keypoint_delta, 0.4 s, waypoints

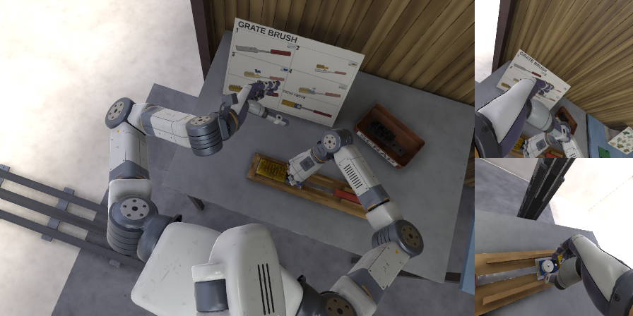R 219 1240 260, 0 100 1, -83 0 -55, 21, tips 15 22 125, 15 72 126, 6 44 74, -10 41 66, -22 39 60. L 108 849 362, 94 35 3, 14 -27 -95, 96, tips 15 12 123, 21 -106 124, 4 -106 125, -13 -107 122, -28 -104 102. Base. Camera 1300, 1 97 26, 100 -1 0

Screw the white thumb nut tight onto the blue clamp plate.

R500504501477500519524500476t500500500i500500500m500500500r500500500l501500500 L500500500 B500500500
